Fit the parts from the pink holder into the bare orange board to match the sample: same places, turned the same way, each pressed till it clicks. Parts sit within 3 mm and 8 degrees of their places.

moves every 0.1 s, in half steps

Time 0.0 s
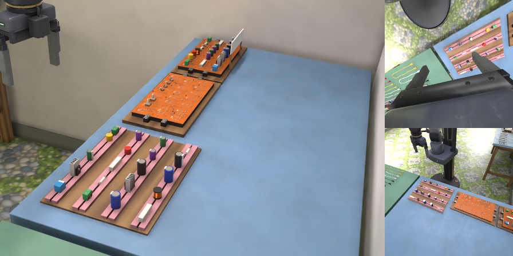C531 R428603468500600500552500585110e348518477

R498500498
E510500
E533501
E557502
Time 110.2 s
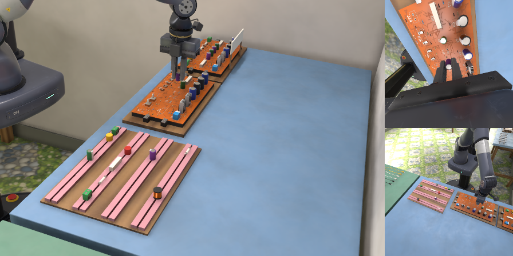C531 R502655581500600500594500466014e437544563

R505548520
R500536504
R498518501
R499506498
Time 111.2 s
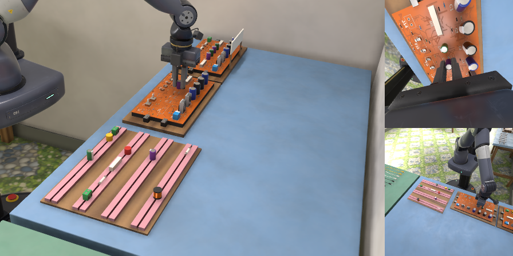C531 R502663583500600500594500466014e441549565

R497510499
R497508499
R499506498
R497506499
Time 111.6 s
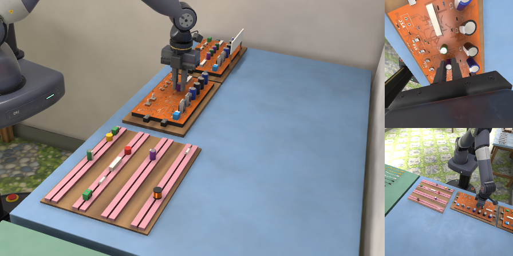C531 R502665583500600500594500466014e442550566

R497510499
R497512499
R497516499
R497518499
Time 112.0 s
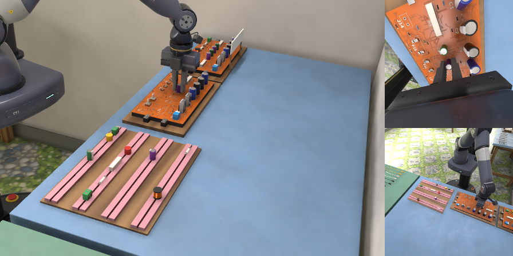C531 R502666583500600500594500466014e443550566

R497518499
hold
hold
R497508497
R497502497
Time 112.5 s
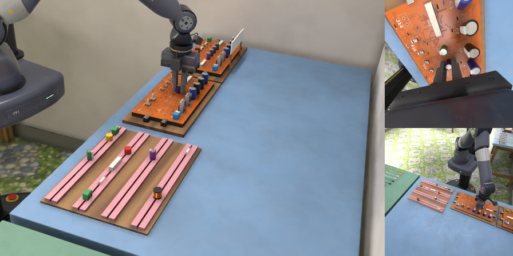C531 R502666583500600500594500466014e443551566

R497498497
R497496499
hold
hold
R497494499500500500514
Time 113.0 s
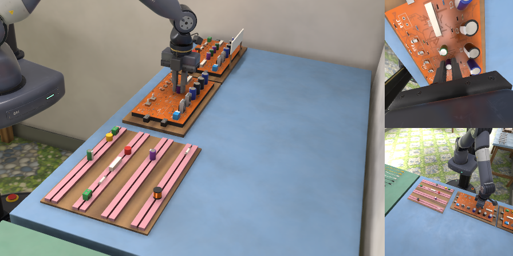C531 R502666583500600500594500466016e443550566

hold
hold
R497500499
hold
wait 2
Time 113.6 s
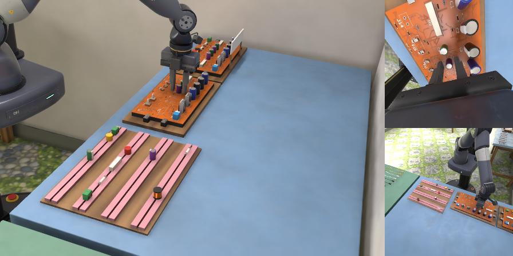C531 R502666583500600500594500466028e443550566

R499480498
R496460495
R486446478
R473444455
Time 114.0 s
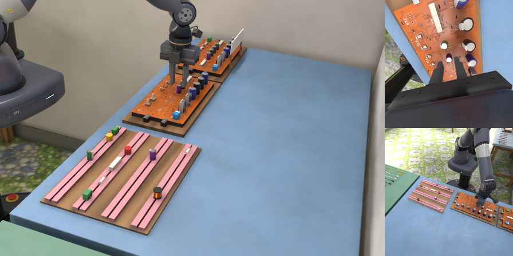C531 R501659581500600500594500466028e439546564

R461462432
R448482414
R443494407
R444498405
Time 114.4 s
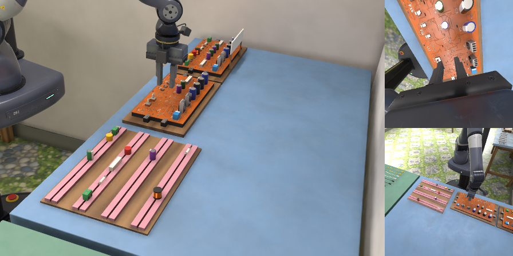C531 R491654563500600500594500466028e431536554

R445498407
R442498406
R441498404
R445498407
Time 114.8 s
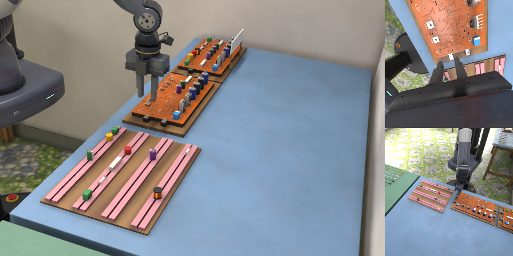C531 R480654545500600500594500466028e424531544

R444498405
R445500407
R445500407
R444498405
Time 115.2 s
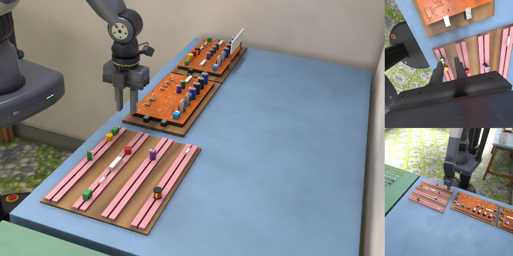C531 R467654521500600500594500466028e417528534

R445498407
R445500407
R446504410
R453508420
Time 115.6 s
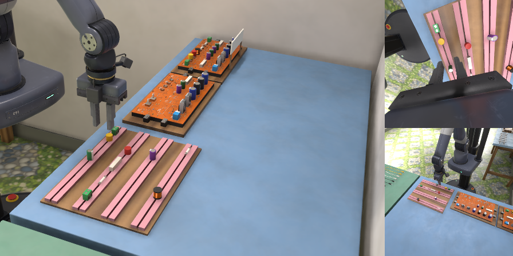C531 R455654501501600500594499466028e412527525

R465518441
R476526461
R489520481
R497512493
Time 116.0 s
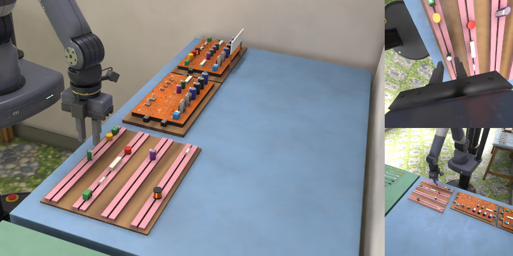C531 R449658492500600500594500466028e412529519

R499506498500500500500
hold
hold
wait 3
R499500503
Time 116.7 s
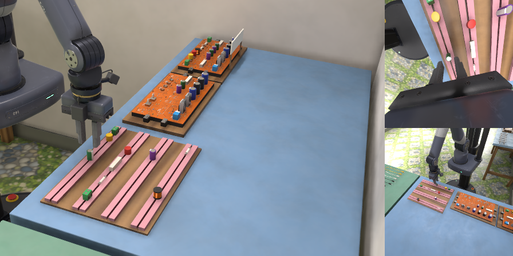C531 R449659492500600500594500466028e413530518

hold
hold
hold
R497512499
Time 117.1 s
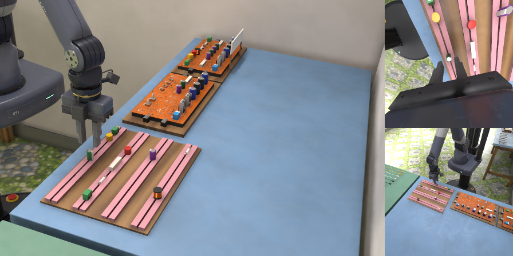C531 R449660492500600500594500466028e413530518

R497526499
R500536500
R500540500
R498532501
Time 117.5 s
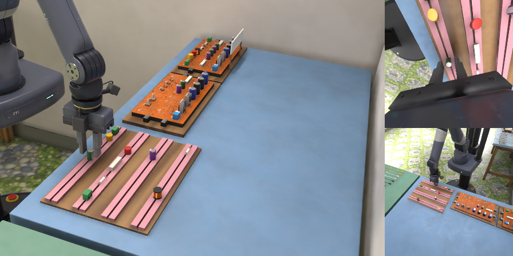C531 R449668492500600500594500466028e418534515

R498520501
hold
hold
R497498499500500500471
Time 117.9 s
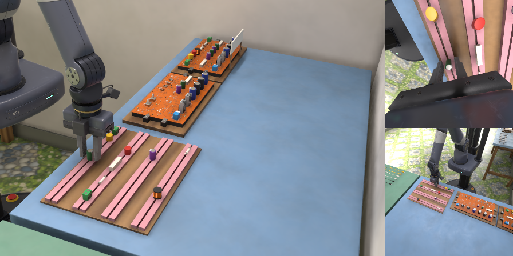C531 R449669492500600500594500466028e419535513

hold
R500500500
hold
hold
hold
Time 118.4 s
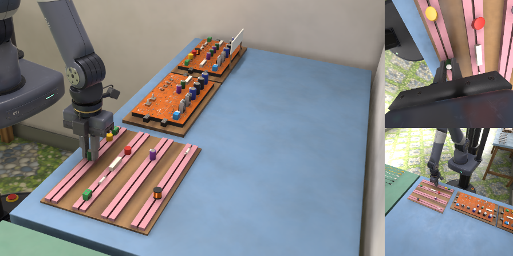C531 R449669492500600500594500466014e419535513

R498482501
R498460501
R499436503
R503424507
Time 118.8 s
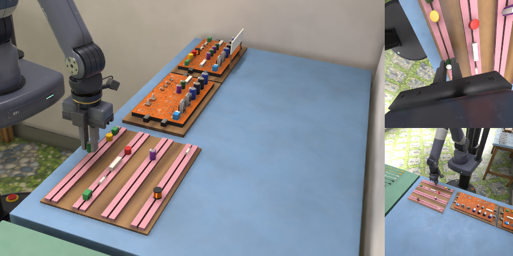C531 R449661492500600500594500466014e414531517

R516436526500494500500
R527456545500486500500
R536476560500468500500
R541490567500448500500
